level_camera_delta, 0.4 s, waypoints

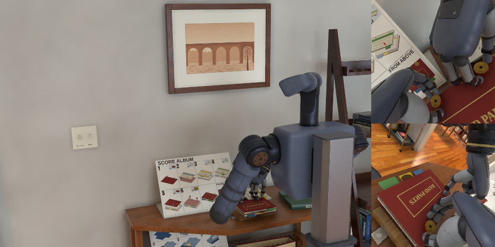R 359 816 1997, 0 100 0, -80 0 -61, 27, tips 15 25 125, 23 67 125, 6 68 125, -10 42 56, -22 42 52. L 255 817 1961, -1 100 0, 27 0 -96, 27, tips 16 -26 124, 24 -68 126, 6 -68 126, -10 -43 56, -22 -41 51. Base. Camera 886, -1 20 98, 100 3 0

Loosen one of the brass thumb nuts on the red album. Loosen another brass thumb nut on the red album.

R501500500500596500504t500499499i500502500m500502500r500498508l500499505 L501499499499597500504t500502500i500497500m500498500r500502507l501502506
